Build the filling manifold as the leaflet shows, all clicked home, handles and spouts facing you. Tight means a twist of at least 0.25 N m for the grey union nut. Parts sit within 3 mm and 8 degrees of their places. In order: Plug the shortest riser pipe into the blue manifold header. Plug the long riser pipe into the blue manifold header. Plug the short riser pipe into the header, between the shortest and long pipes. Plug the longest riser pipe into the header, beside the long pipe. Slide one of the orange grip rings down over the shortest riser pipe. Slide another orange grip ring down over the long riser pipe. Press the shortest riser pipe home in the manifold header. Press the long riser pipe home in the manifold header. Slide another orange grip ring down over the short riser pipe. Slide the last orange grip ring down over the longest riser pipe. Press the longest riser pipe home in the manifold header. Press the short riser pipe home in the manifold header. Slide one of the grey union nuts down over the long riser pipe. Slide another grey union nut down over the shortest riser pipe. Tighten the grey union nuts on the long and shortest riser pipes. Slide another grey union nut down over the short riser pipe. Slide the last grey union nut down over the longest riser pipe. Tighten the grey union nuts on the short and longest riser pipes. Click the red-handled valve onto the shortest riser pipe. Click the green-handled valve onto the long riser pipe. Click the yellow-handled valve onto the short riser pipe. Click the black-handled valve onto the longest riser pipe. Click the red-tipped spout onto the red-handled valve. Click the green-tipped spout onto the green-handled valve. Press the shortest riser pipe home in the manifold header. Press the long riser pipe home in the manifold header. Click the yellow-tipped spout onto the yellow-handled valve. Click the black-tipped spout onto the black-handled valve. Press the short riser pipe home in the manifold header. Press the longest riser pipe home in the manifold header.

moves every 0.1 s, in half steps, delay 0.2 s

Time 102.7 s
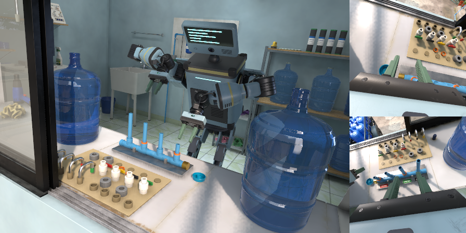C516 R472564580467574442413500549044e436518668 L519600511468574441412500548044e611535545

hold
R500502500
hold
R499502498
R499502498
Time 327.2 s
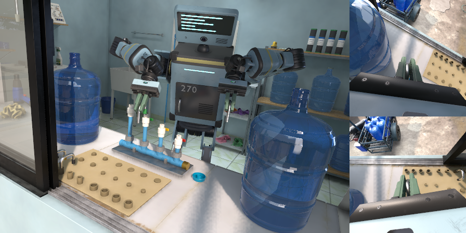C516 R472561481484574435403500524011e431509576 L557553483487574434402501520011e637502544

R529472504500496500500
R514488502
hold
hold
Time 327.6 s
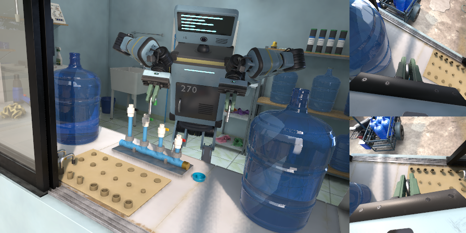C516 R481553483487574434402500520011e435504575 L557553483487574434402501520011e637502544

hold
B497501497
B487503489
B473506477
B461509466
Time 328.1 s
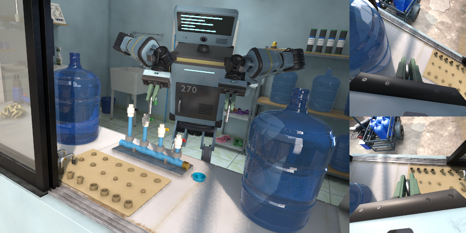C516 R480553483486574435402500521011e436504575 L556554483487575435402501521011e637502545

B451512458
B444515452
B442516449
B444515450
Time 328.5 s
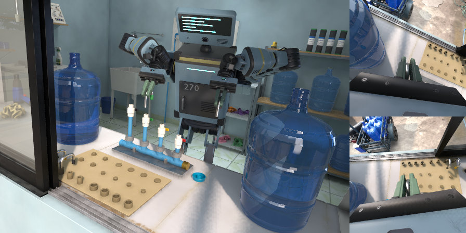C516 R472553509479574436405500531011e437504601 L548553500480574436405501531011e635502551

B449513455
B457511462
B467508470
B480505481
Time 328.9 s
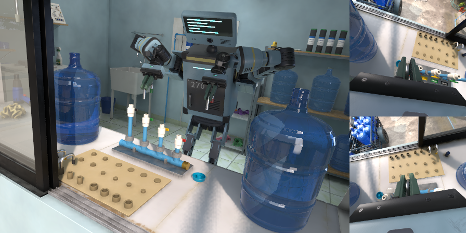C516 R467552543470574440411500545011e445504640 L540553523470574440411501545011e633502560

B492502493
hold
hold
hold
